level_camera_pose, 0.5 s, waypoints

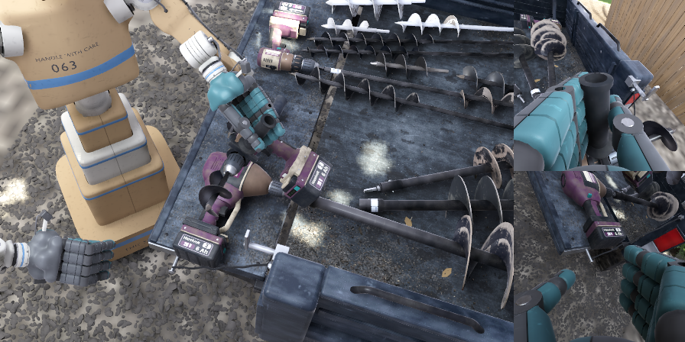R -392 1403 569, 81 53 25, 55 -55 -63, 73, tips 0 -52 180, 43 47 184, 14 47 184, -14 47 184, -43 47 184. L 35 1181 807, 59 40 -70, -64 -30 -71, 21, tips 0 23 194, 43 -24 197, 14 -24 197, -14 -24 197, -43 -24 197. Camera 1581, 2 86 51, 100 -2 0
R402851392581553525555445437073t500500500i500500500m500500500r500500500l500500500 L509795452559540430436470429021t500500500i500500500m500500500r500500500l500500500

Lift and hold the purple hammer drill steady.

R409844397590532530542463417073t500501500i500502500m500502500r500502500l500502500 L500792443561537430435473429007t500409443i500559476m500560476r500559476l500559476
